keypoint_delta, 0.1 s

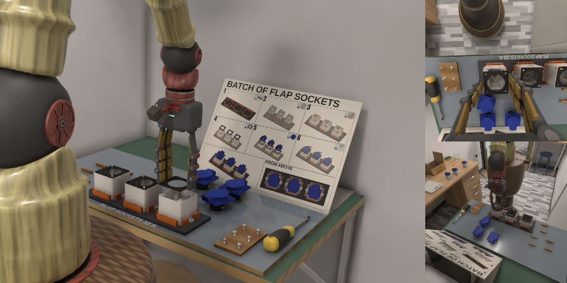R -58 441 1065, 0 100 1, -83 0 56, 62. Camera 559, 1 31 95, 100 -5 0

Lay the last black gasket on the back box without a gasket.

R501508498498499501505500496
